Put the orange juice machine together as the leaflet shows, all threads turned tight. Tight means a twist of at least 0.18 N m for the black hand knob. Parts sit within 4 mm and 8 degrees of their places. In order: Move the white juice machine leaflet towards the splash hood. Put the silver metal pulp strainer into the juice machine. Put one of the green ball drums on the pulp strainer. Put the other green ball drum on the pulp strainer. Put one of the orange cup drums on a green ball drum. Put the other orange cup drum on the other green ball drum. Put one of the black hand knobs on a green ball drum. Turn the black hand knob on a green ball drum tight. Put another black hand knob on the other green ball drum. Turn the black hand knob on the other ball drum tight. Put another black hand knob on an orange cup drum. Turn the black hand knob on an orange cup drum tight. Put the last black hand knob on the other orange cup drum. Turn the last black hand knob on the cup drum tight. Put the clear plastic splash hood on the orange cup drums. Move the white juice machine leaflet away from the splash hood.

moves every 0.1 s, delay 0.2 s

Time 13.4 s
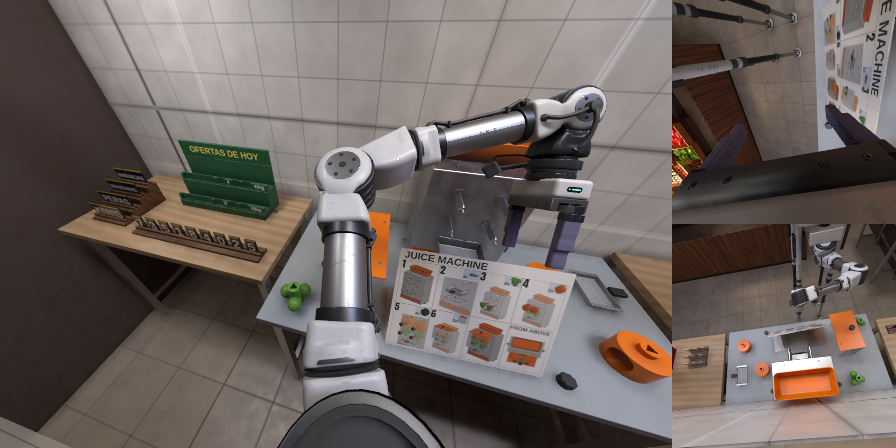C541 R583573316491587451517550585110e502544330

R510528528500500500460
R514535534e517519506
R516540538500501500460e522520505
R515540540500501500469e523521503
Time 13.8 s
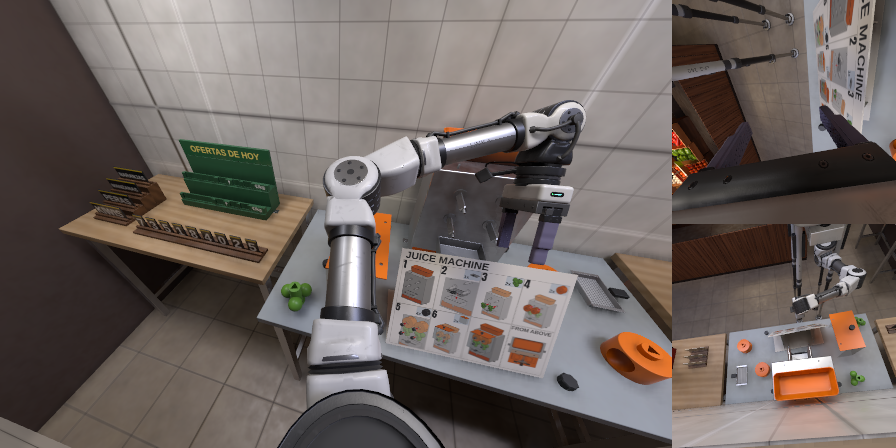C541 R587584326490586451517550585080e507551332

R514541540e525522502
R514539538501500500500
R513532531
R509523523
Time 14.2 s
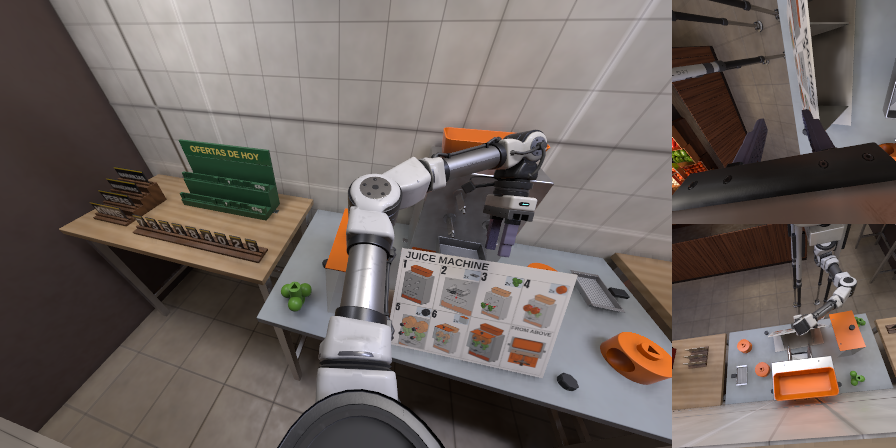C541 R592600342490586450517551584049e518559332

R505513512
hold
R500500500
hold
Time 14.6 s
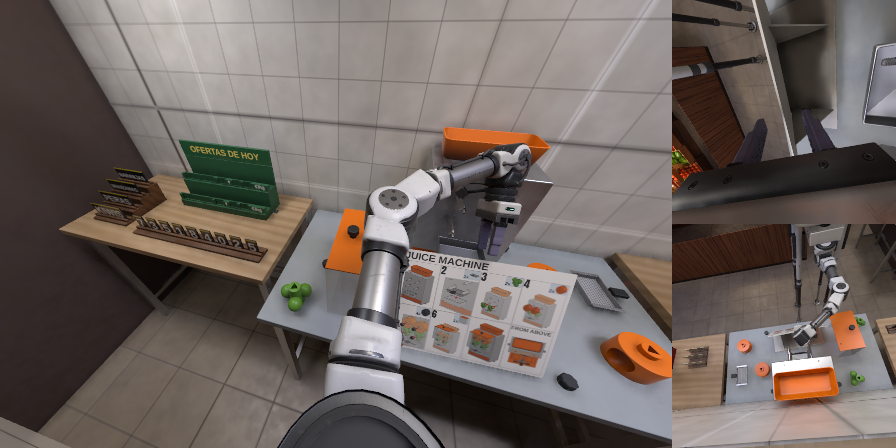C541 R595607348490586451517550585049e523563332

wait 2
R501500500
hold
R501500500
hold
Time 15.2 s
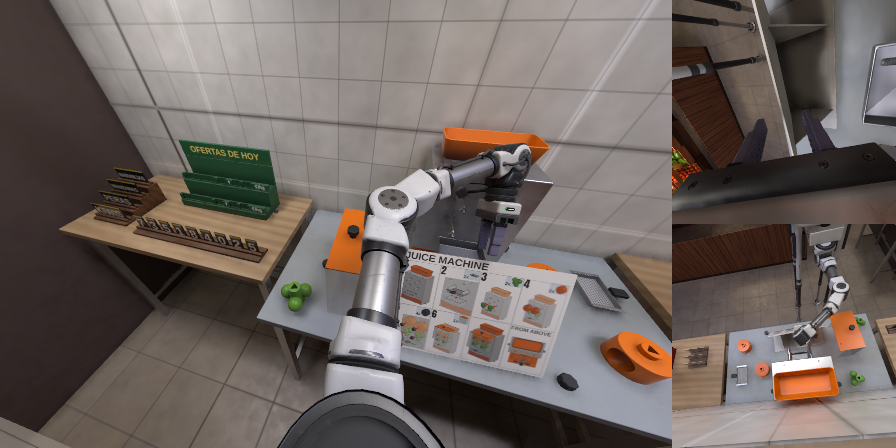C541 R595606348490587451517550585049e523563332

hold
R500505496
R499510492
R497516488500501500500
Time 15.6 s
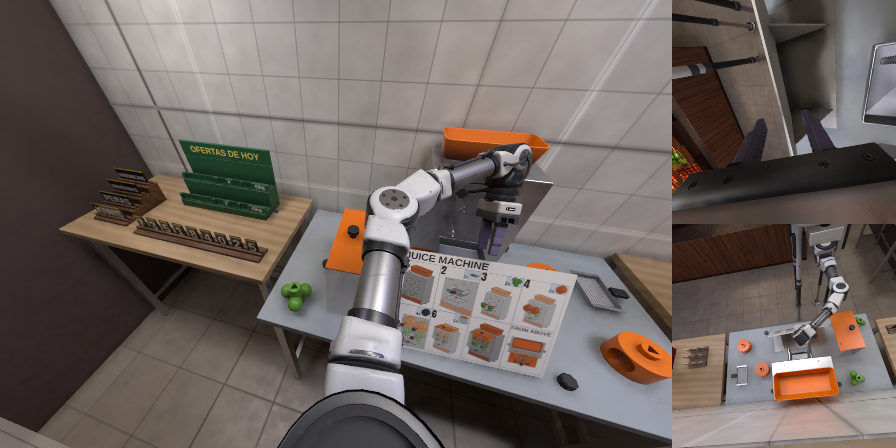C541 R595607348490587451517550585049e523563332

R497519486e487505503
R497520487
R497519489
R498519490
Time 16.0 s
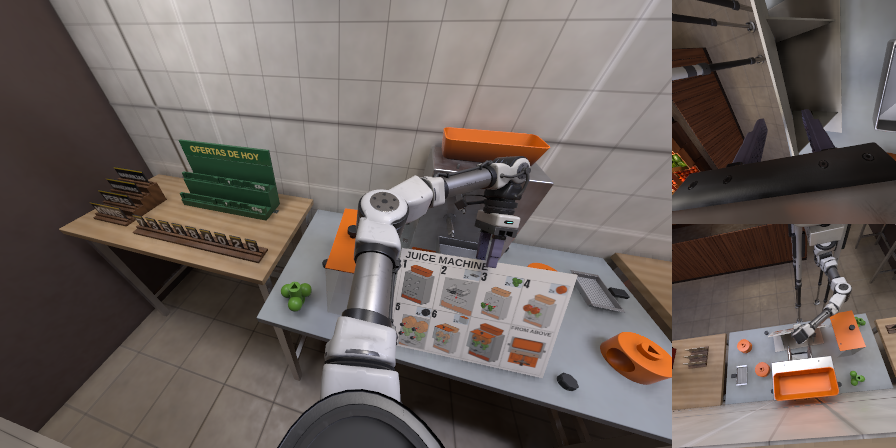C541 R594614342489587451518550585049e518566333

R498517490
R499511494
hold
hold
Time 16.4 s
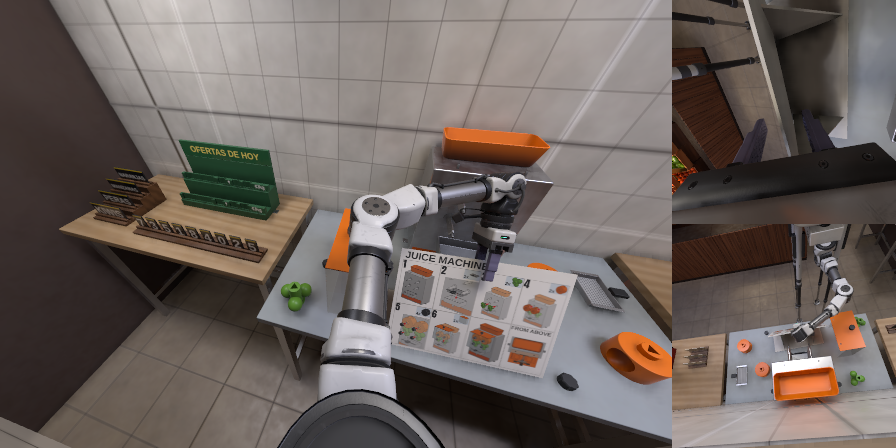C541 R593621339489587451518550585049e516570334

R500500500500500500492
hold
hold
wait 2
R500499500500500500492
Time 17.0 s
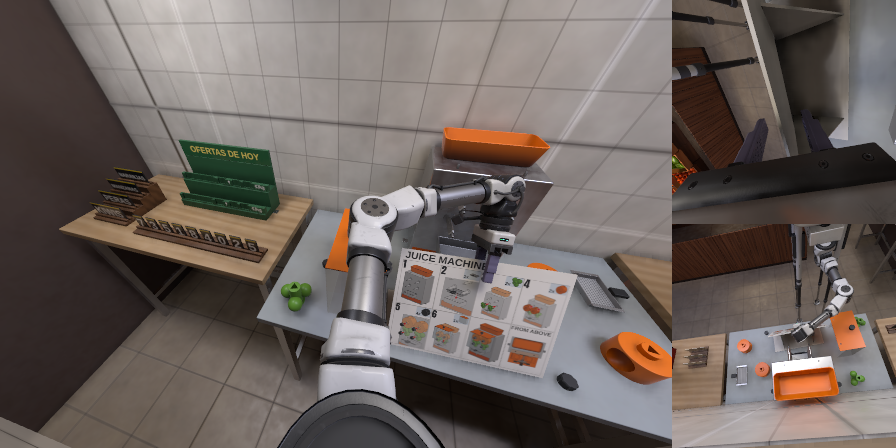C541 R593621339489587451518550585041e516570334

hold
R500500500500500500492
hold
R500500500500500500492
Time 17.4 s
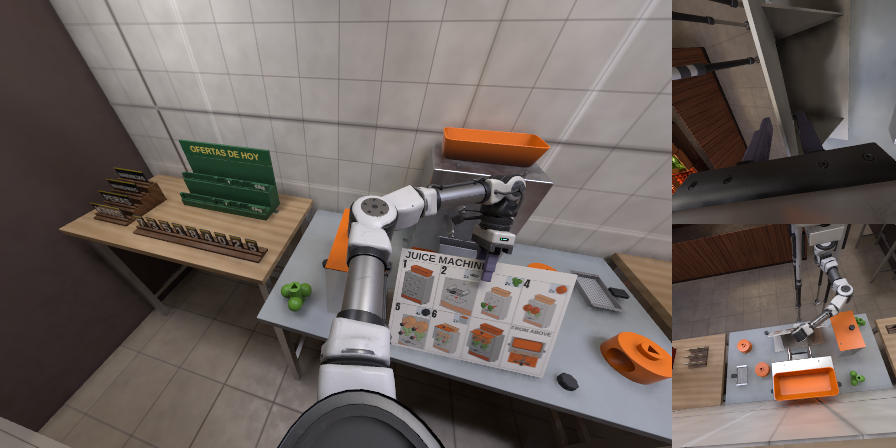C541 R593621339489587451518550585027e516570334

hold
R500500500500500500492
hold
R500500500500500500497
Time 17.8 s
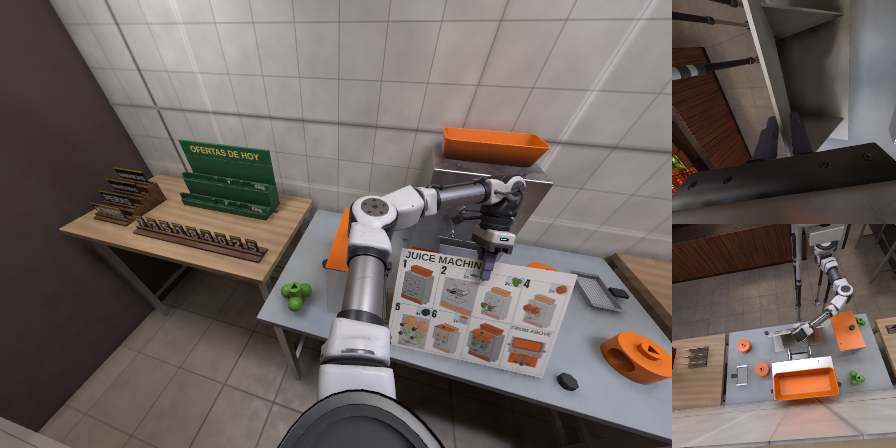C541 R593621339489587451518550585011e516570334

hold
R500500500500500500497
hold
hold
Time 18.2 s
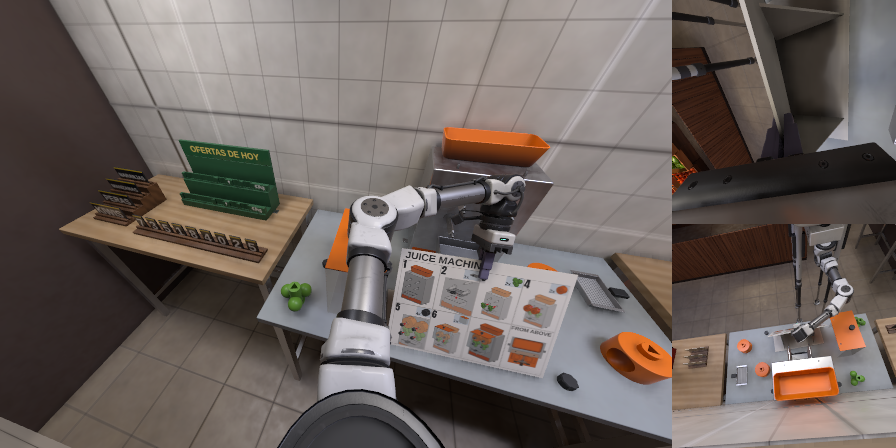C541 R593621339489587451518550585003e515570334

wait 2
R498489496500497500500
R496479491500493500500e484487500
R490479486500487500500e472485501
R484487482499483500500
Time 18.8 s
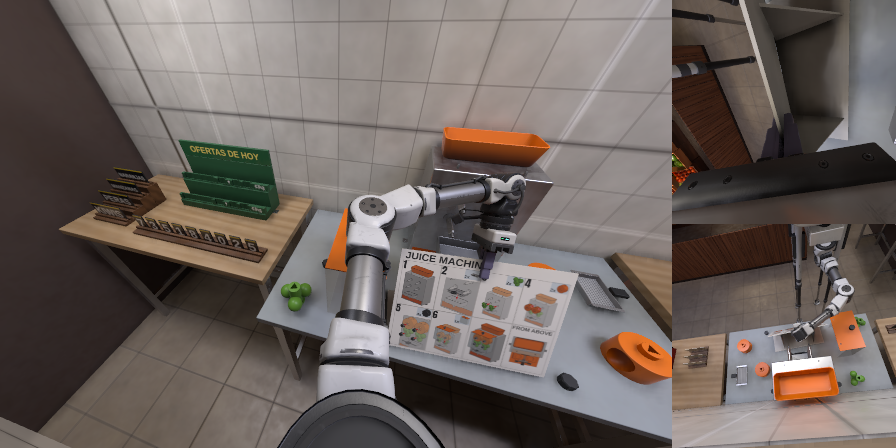C541 R593617337492587451514549586003e513568334

R479493481499482500500
R477496482499482501500
R476497484499481501500
R475497486499481500500e455494493
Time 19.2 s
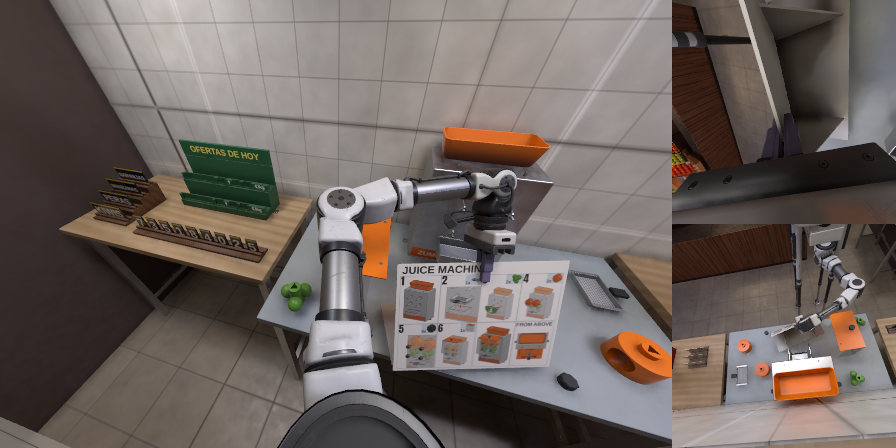C541 R585614330505587451492549587003e495565334

R473498489499481500500e454493490
R472498490499482500500e456494488
R472499492499482501500e455494485
R471499494499482500500e458495483
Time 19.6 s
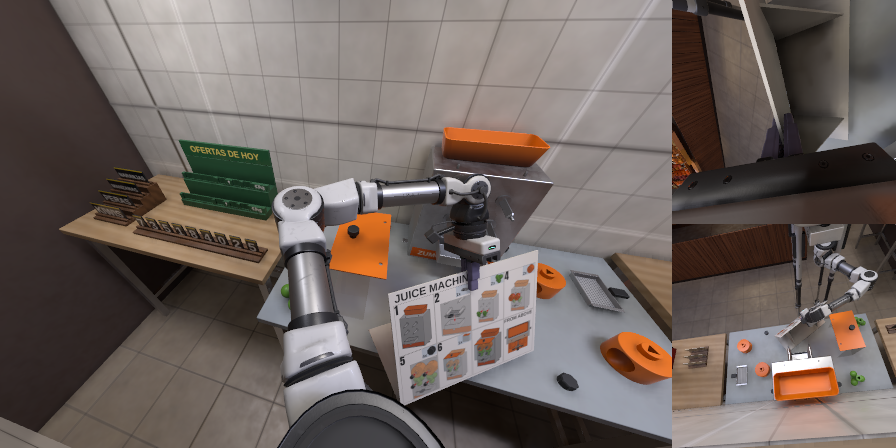C541 R575613325518587454469549581003e476563331

R471499497499481500500e457496480
R471499498499481500500e460494478
R472499499499482501500
R472500500499482501500
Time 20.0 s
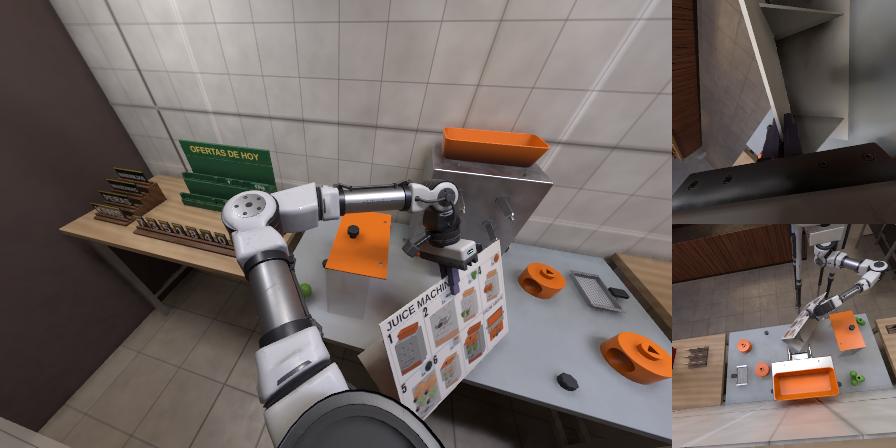C541 R563613323530587461448550569003e458560322

R473500502500482500500
R474500503500482500500
R476500504499482500500e471492472
R478500506499482500500e474490472
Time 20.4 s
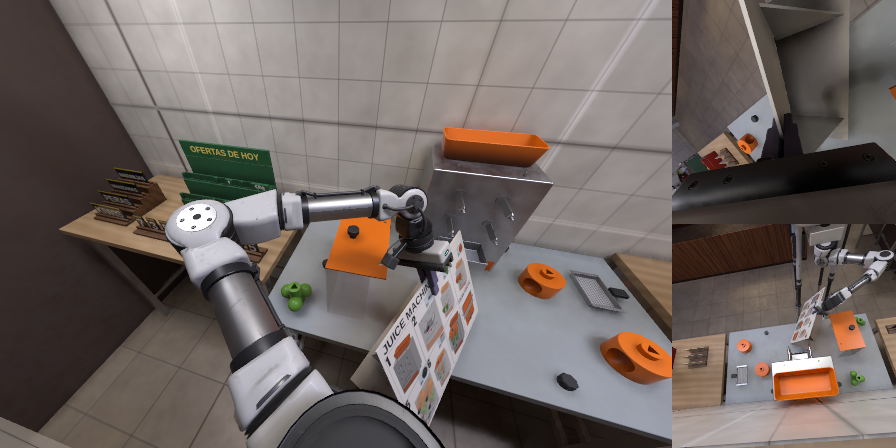C541 R553613323538587469433549555003e447559314

R480500508499481500500
R483500510499482500500
R488501513500485500500
R493501513500490499500
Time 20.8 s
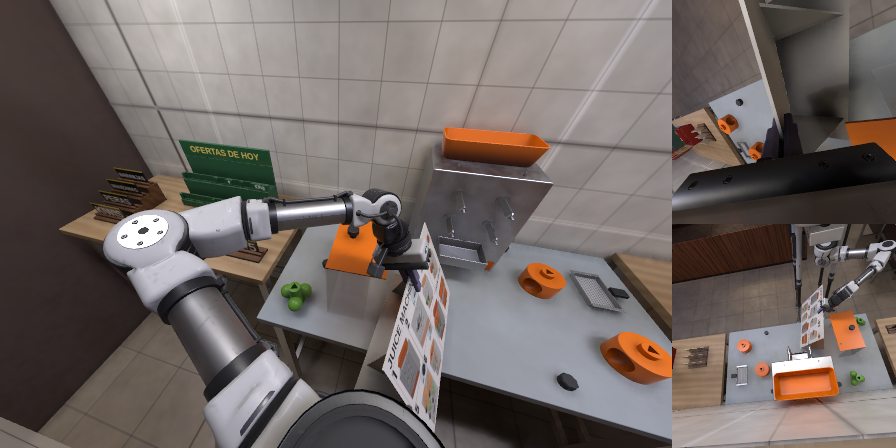C541 R543614327546587481419550532003e434554301

R497500509500495499500
hold
R500499500500499500500
hold
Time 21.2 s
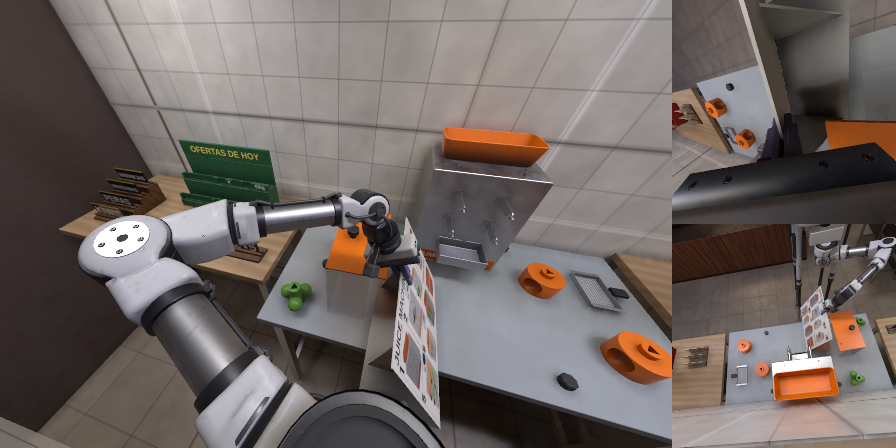C541 R541614330548587486417550525003e433554299

hold
R502500507
R504501515500499499500
R505502525e511502513
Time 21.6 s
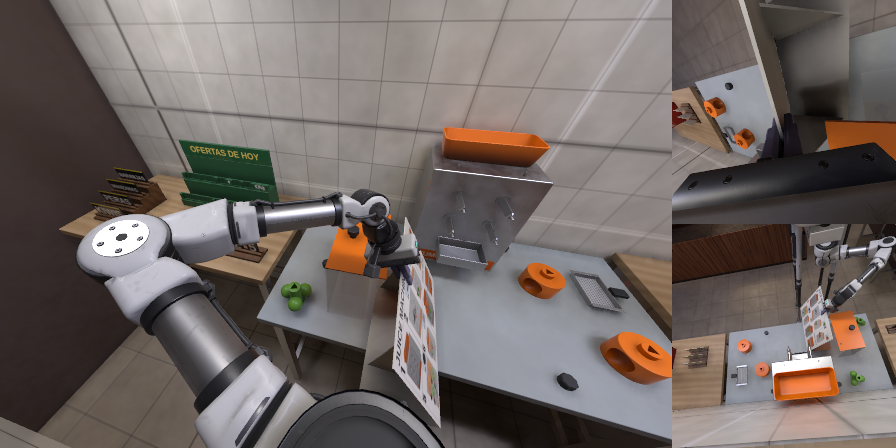C541 R542614331548587486416550524003e433554299

R506503531500498499500
R507503534
R507503534500498500500
R505503529
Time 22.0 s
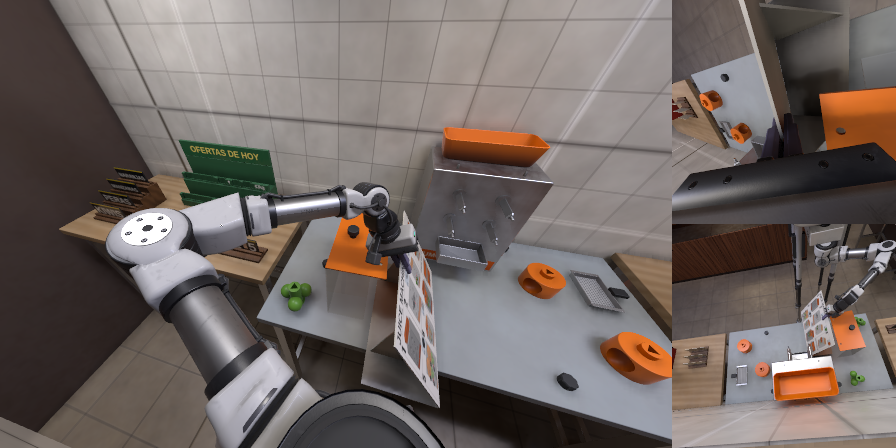C541 R544615341548587487416550522003e437555303

R504505521500498499500e510502510
R502507513e506502506
R501507507e503504504
R500508504e501507503
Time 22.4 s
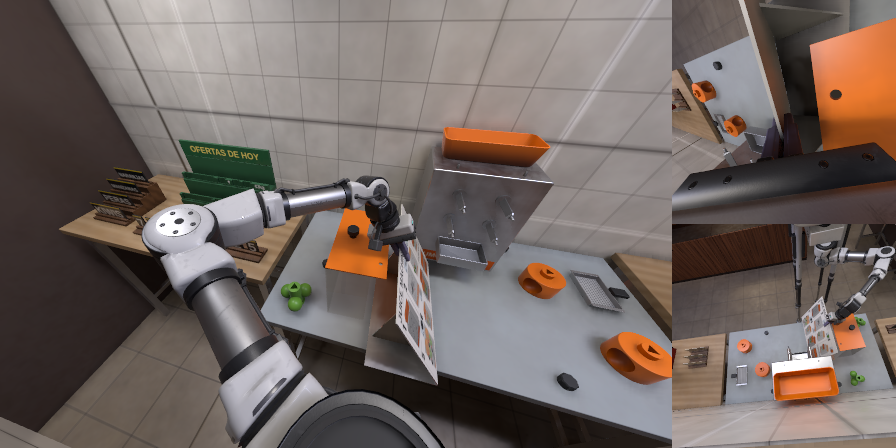C541 R546618352549587488416550520003e442558310

R500508503
R500505502
hold
hold
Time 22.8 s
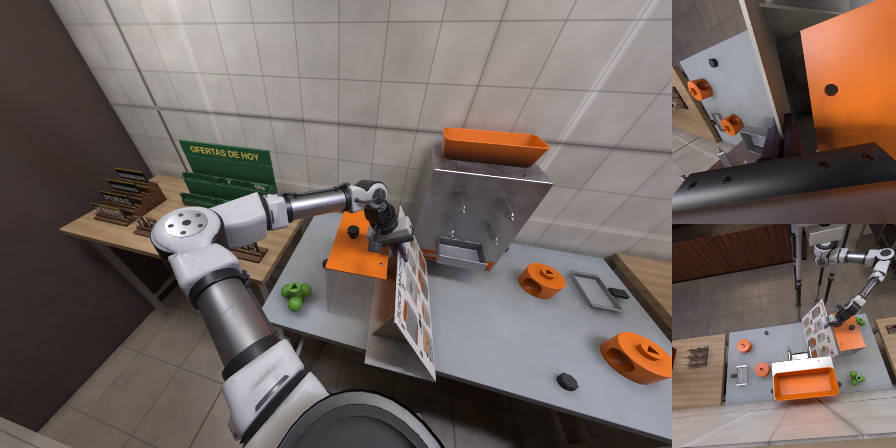C541 R546621354549587488416550520003e443560311

R501501500500500500516
hold
hold
hold
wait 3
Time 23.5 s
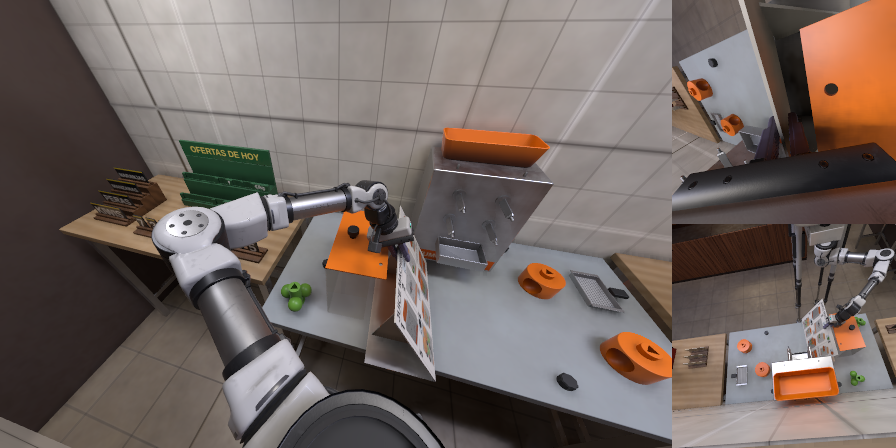C541 R546621354549587488416550521019e443560311

hold
R496493501
R492485502
R487475503
R486469502501501501540e494486490
R495462499503504502540e502478494
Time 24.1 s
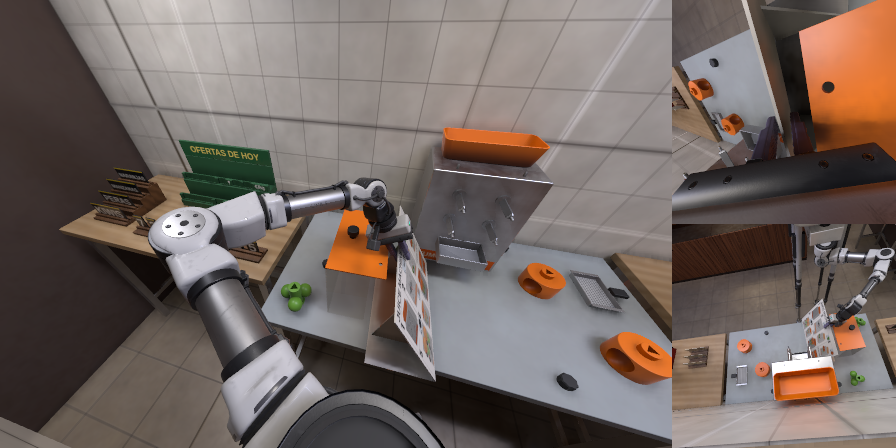C541 R544617354549587488416550521019e441558309

R508459494506509505540e512471500
R524464488509514508540e523479512
R535475484511518510532e533486522
R542494482511521511500e539497529
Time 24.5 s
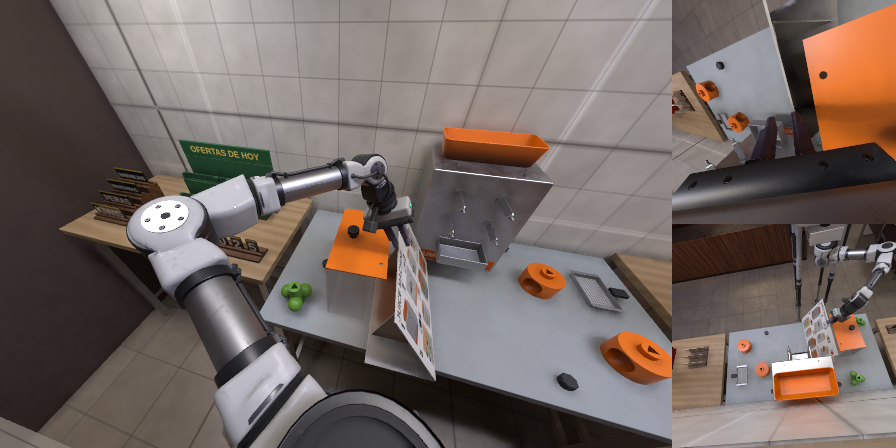C541 R544602353543590490416544530035e445549309

R542510482511521512500e544503531
R534518485508517510500e538503524
R523517489506513507500
R511510495
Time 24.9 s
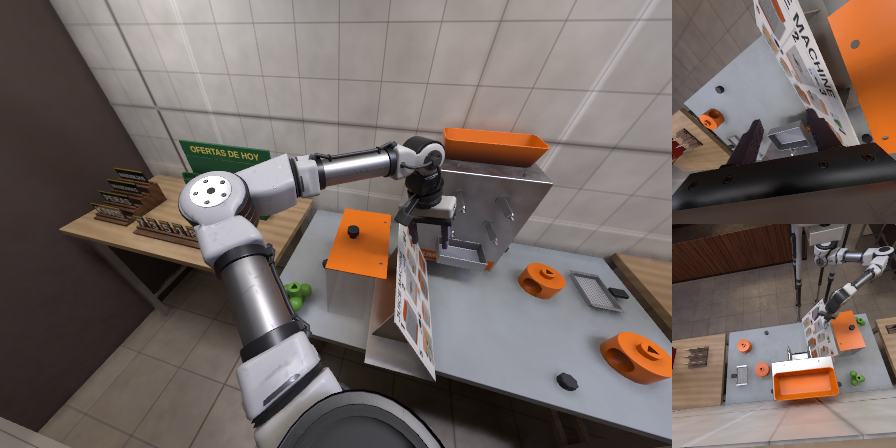C541 R560600346526596494423524559060e461548321

R504503498501502501500
R501500500500500500500
hold
R500500500
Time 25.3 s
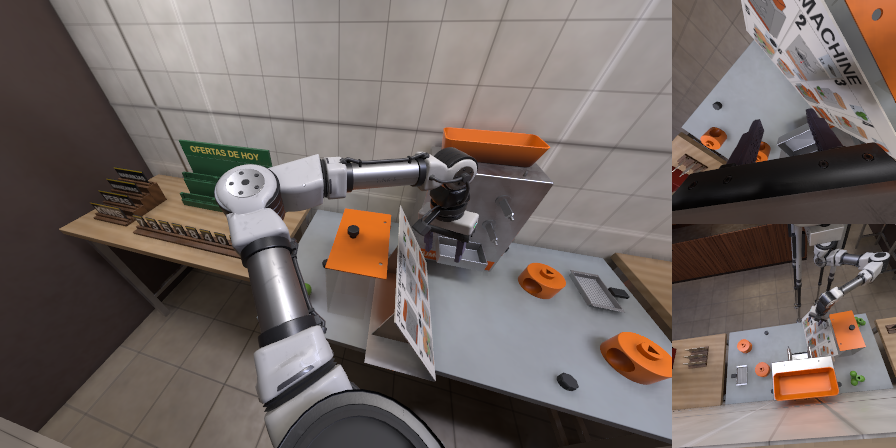C541 R565604344521598496427518566060e465548322

B501498500
B502495500
B503492500
B503489500
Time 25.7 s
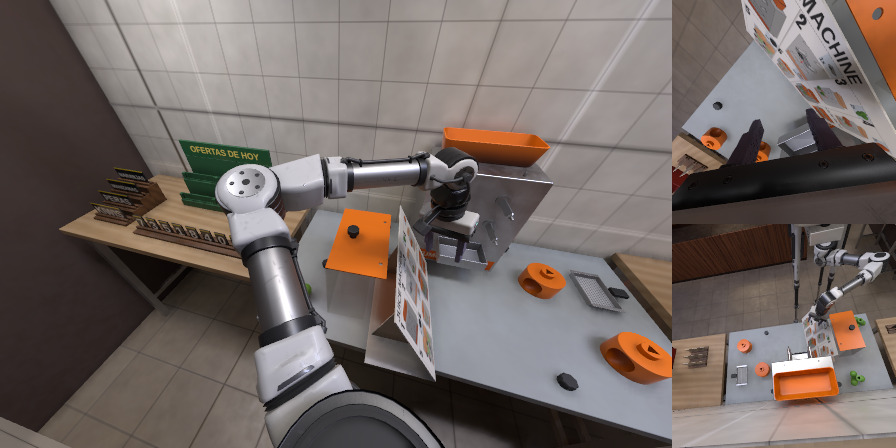C541 R565604344521598496428518566060e466548323

B504485500
B505482500
B506479500
B507476500
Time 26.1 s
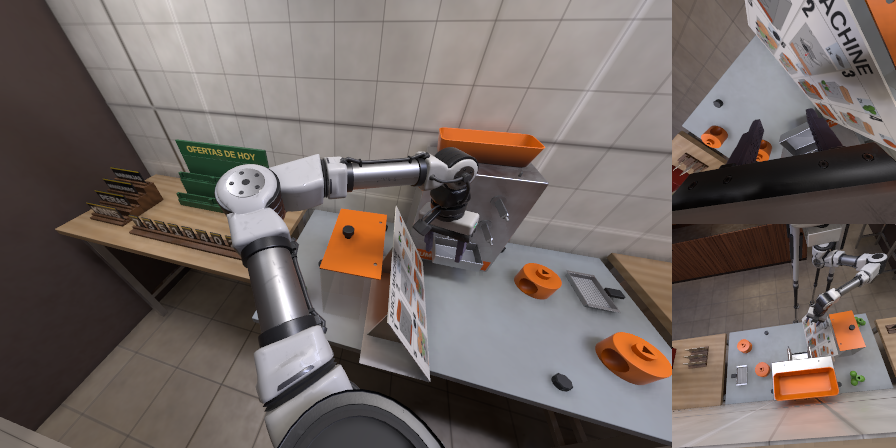C541 R565604344521598496428519566060e467548323

B508472500
B509470500
B510467499
B510465499
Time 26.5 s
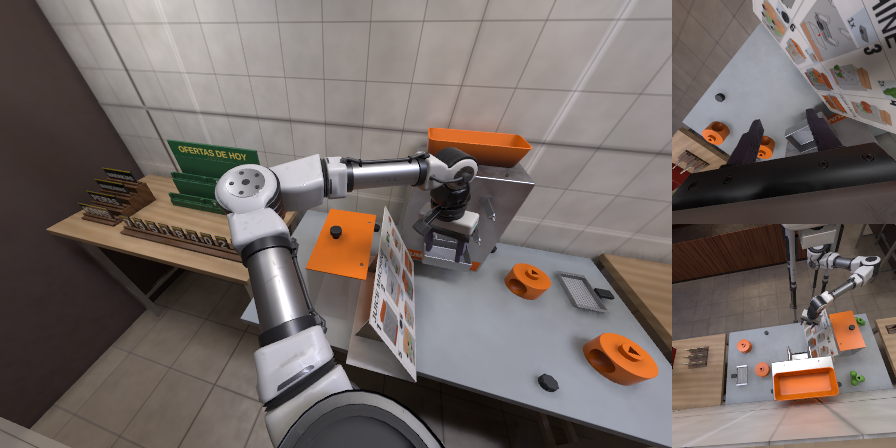C541 R565604344521598496428519566060e467548323

B511463500
B511461501
B512459500
B513457500
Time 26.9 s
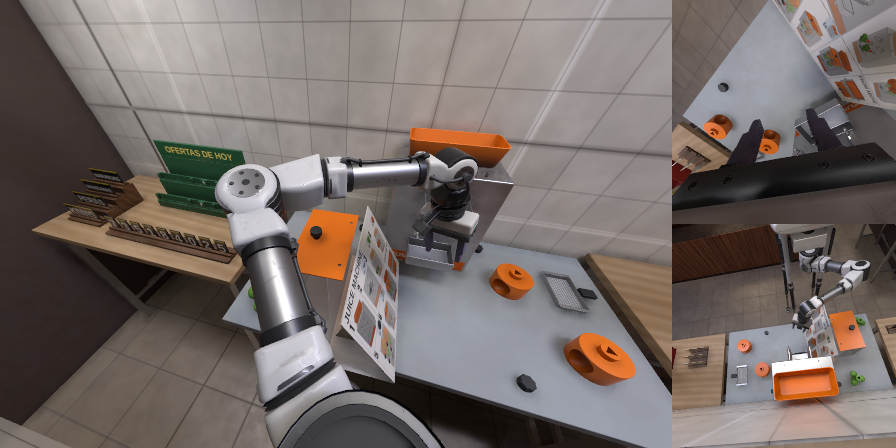C541 R565604344521598496428518566060e467548323

B513456500
B513455500
B513454500
B514453500
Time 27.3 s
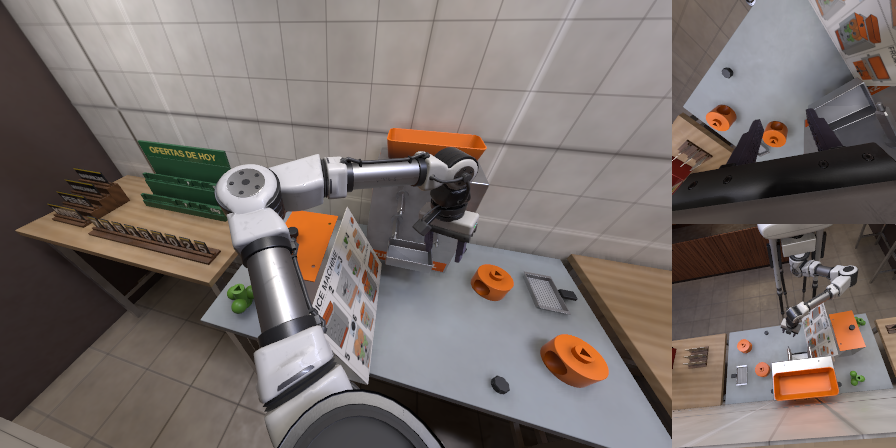C541 R565604344521598496428518566060e465548322

B514452500
B514452500
B514452500
B514453500
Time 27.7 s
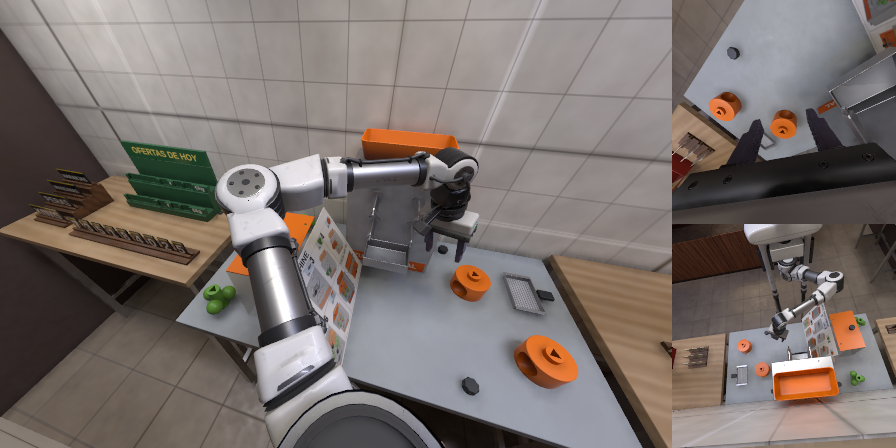C541 R565604344521598496428518566060e468548322

B514454500
B514454500
B513455500
B512456500
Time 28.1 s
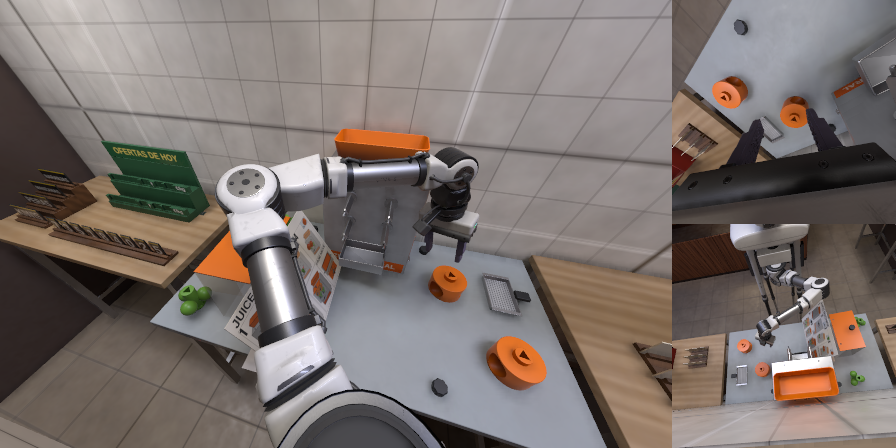C541 R565604344521598496428518566060e468548323

B512458500
B512459500
B512461500
B511463499
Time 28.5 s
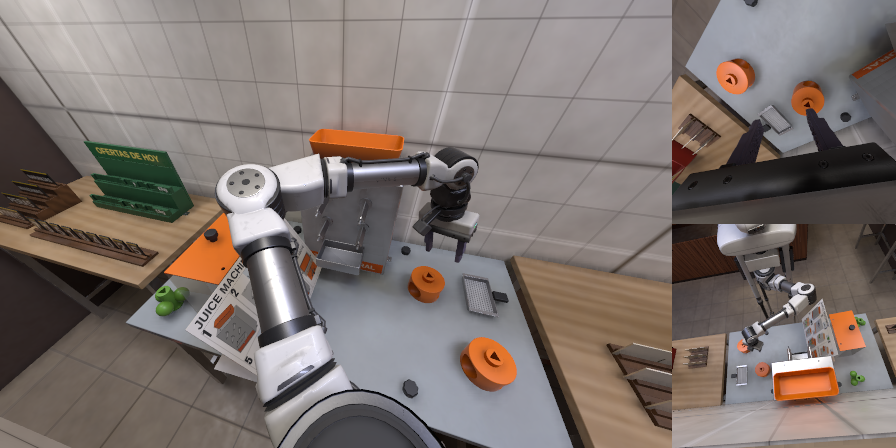C541 R565604344521598496428518566060e465548323

B510466499
B509469500
B508471501
B508474500
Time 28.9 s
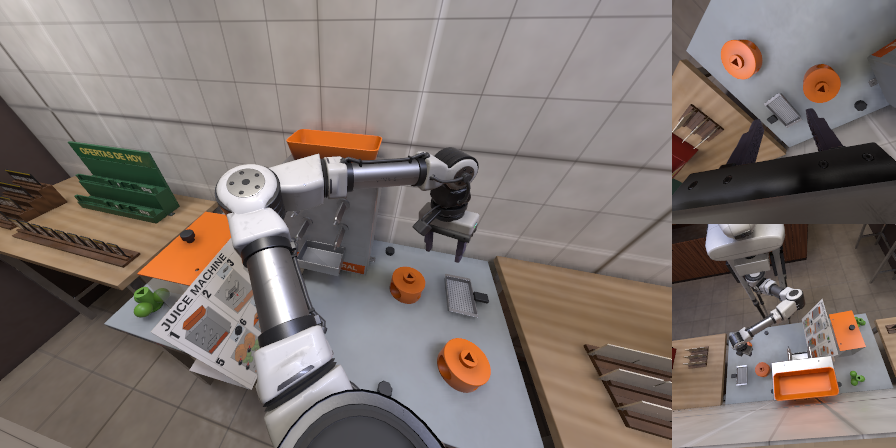C541 R565604344521598496428518566060e467548323

B507477500
B506480500
B505483500
B504486500
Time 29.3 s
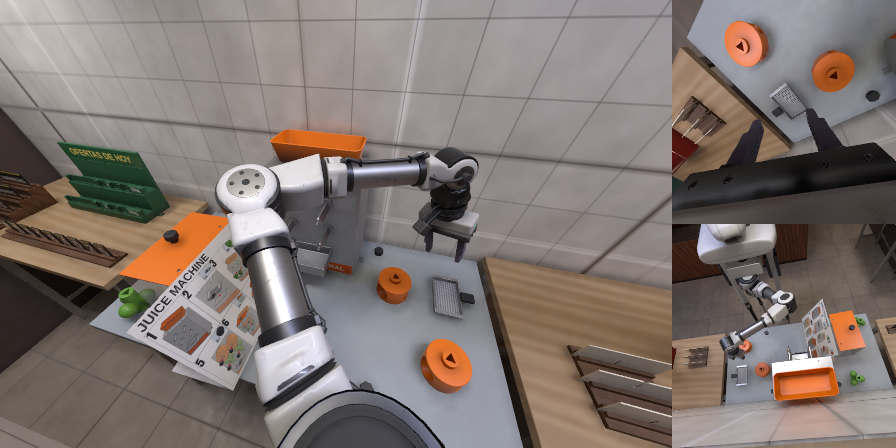C541 R565604344521598496428518566060e466548322

B503489500
B502493500
B501496500
hold
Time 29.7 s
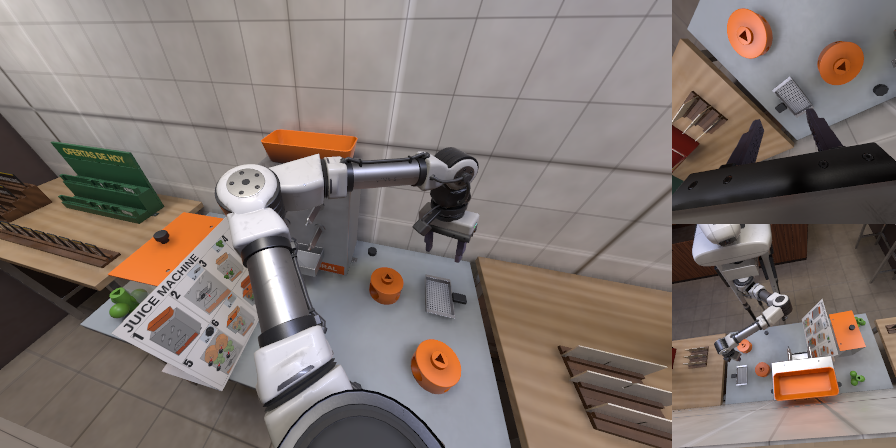C541 R565604344521598496428518566060e465548322

hold
R501501500500501500500
R505509500502504503500
R511519500503509506500
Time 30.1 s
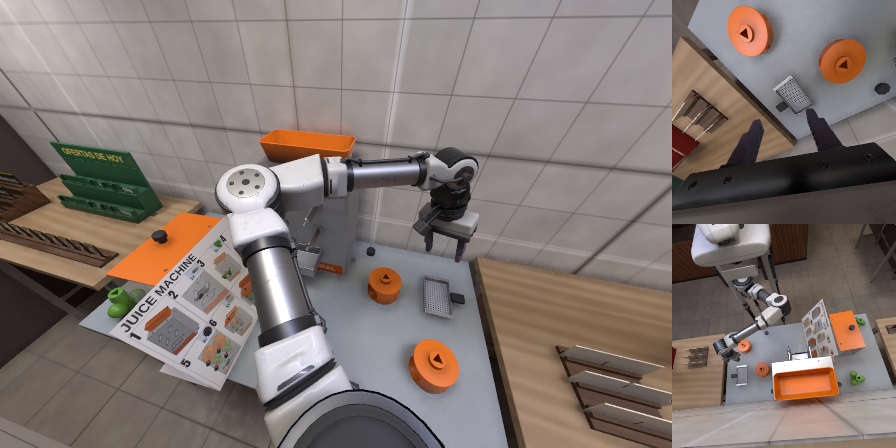C541 R565604344521598496428518567060e465548323

R519530500505515509500
R525538501505519511500e545506517
R528542502505521513500
R528542503505522514500
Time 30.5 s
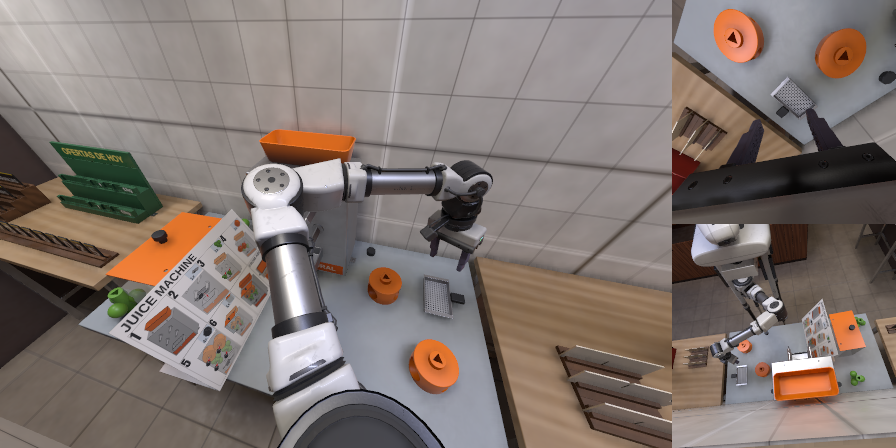C541 R572615344509600498441507580060e478550328

R528542504504522514500
R528541505502522513500e557517508
R528541506501522514500e558520504
R528541507501522514500e559523500
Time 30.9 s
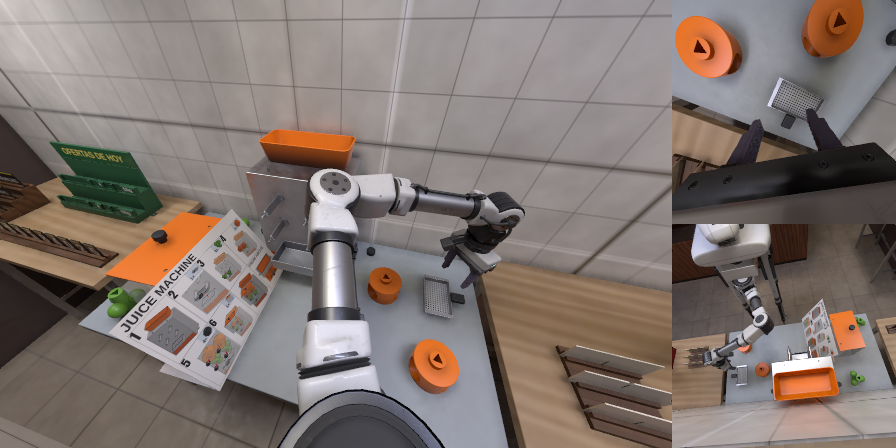C541 R583633346489599503469494595060e502557333

R528542507499522514500e559527496
R527541507498521515500e559527490
R527541508497521515500
R527540508497520514500
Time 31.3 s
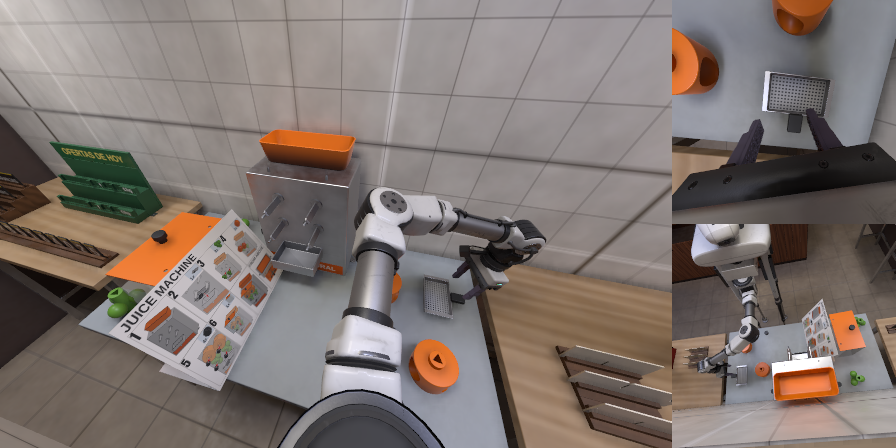C541 R595650349470595508501492600060e526567332

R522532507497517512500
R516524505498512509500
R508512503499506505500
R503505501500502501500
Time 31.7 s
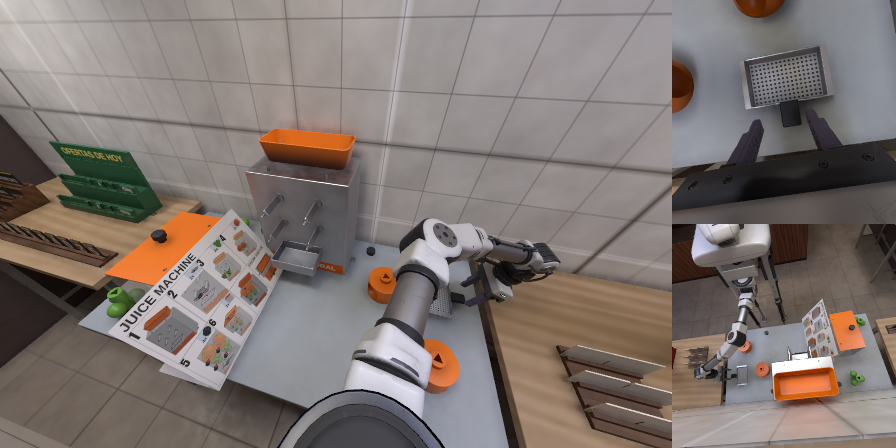C541 R603662351457590512524499597060e543577325

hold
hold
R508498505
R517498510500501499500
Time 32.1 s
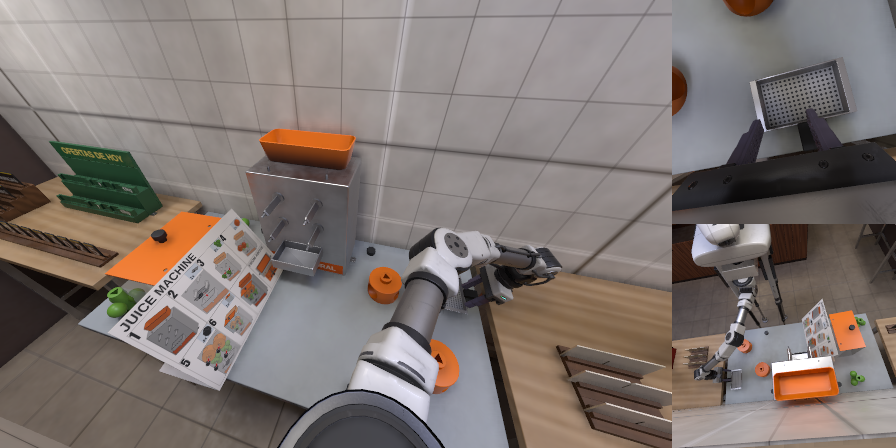C541 R604664352455588513528500596060e548581323

R524504512
R525511512
R517516508
R506516503
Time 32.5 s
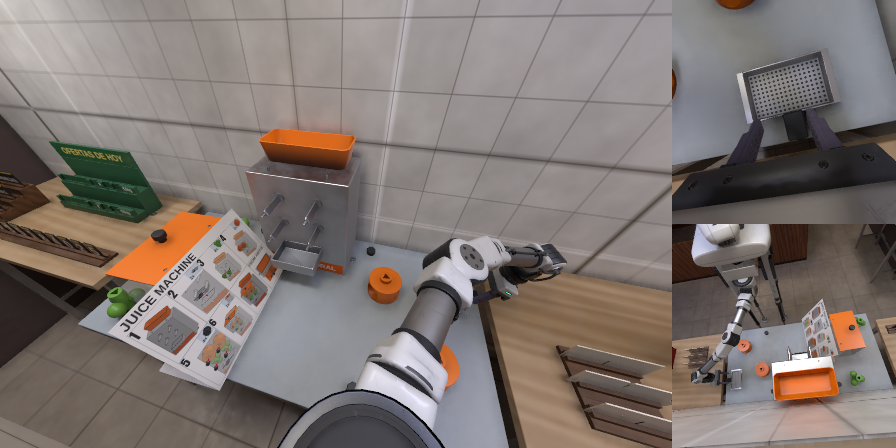C541 R611665355456589513528500596060e555584318

R499516502
R499515501500500500462
R499511501
R499506500e499499499
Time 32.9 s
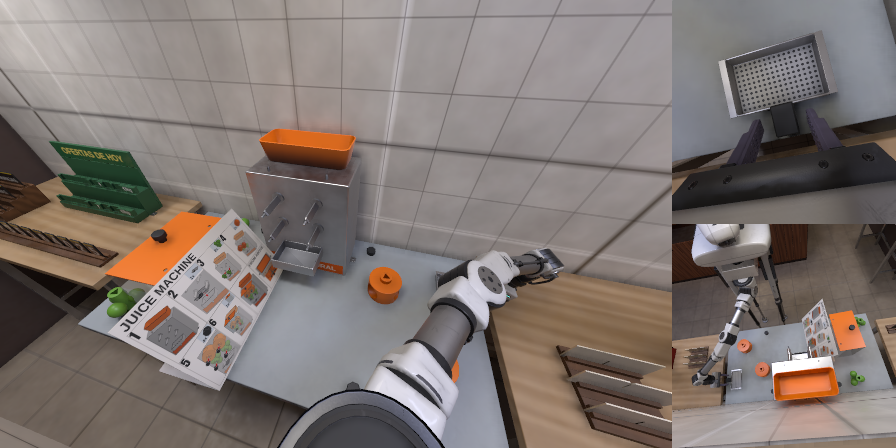C541 R614672357456589513528500596060e563593310

Re498497501
R499500500
hold
R500501500
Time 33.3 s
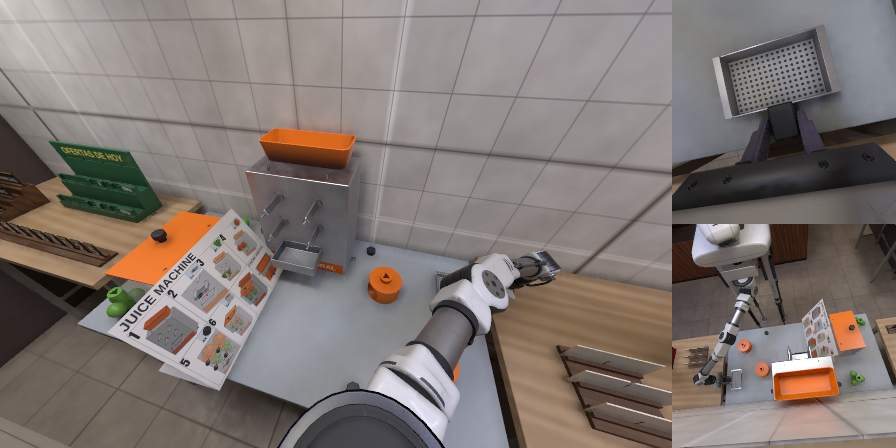C541 R613674357456589513528500596032e563593310

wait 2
R500493500
R498484499
R488472497500501499500
R477466494e462461534
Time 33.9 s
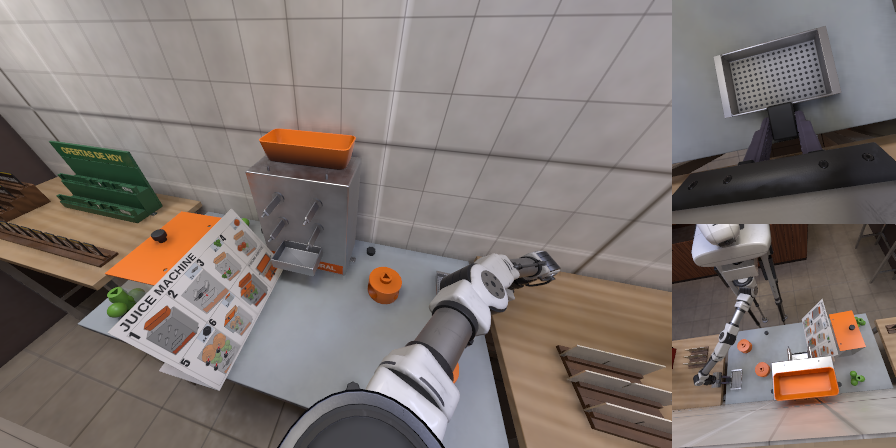C541 R613673357456589513528500596032e563592310

R466463492499504499500
R460464489498507499500
R455465489497511499500
R453465490497514498500e441461520
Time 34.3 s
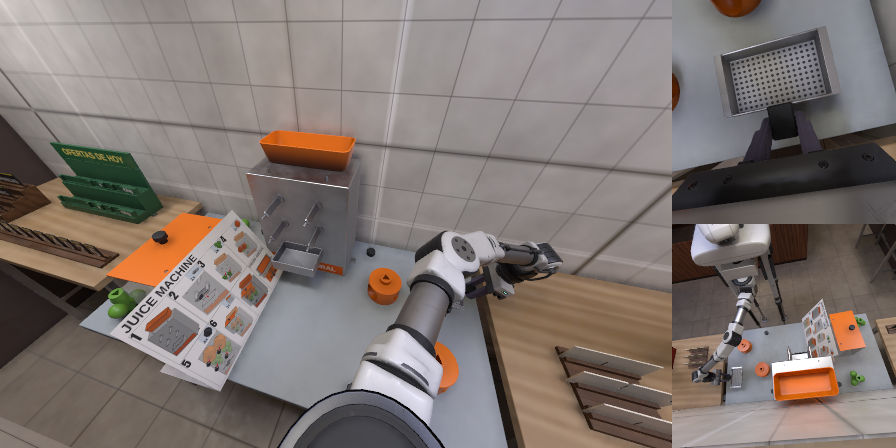C541 R604661354458590515533500594032e542576326

R452466492497517498500e440460513
R451468493497519498500e438465508
R450471496497520498500e437468503
R449474498498522498500e435471498
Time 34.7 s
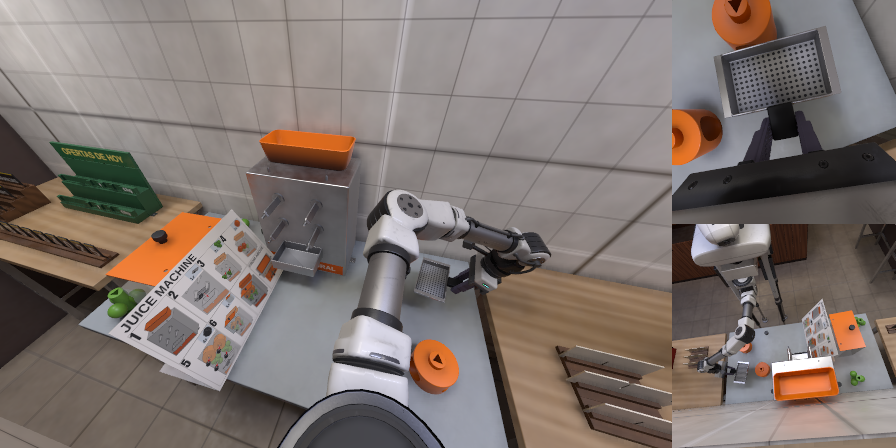C541 R585645350466592520552501585032e517559333

R447478502499523498500
R446483506499523498500e427492491
R452489508499520499500e435500489
R463495508500516499500e451499488
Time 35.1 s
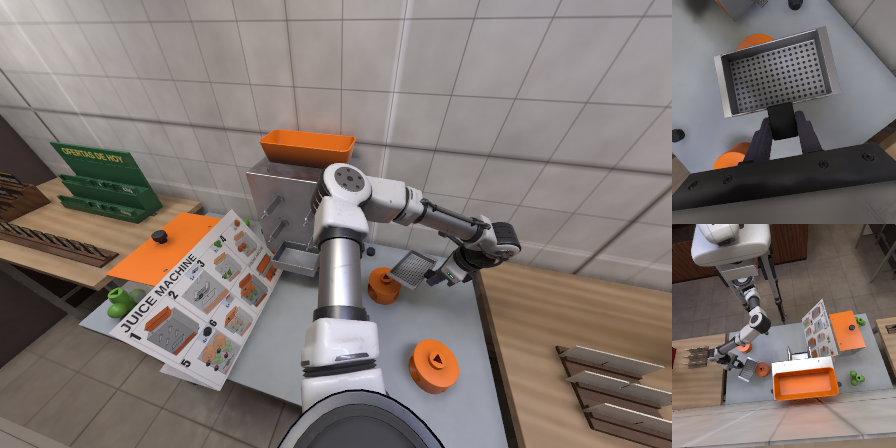C541 R563636350477593527576500565032e488551331

R478498506500510500500
R491499503
hold
hold
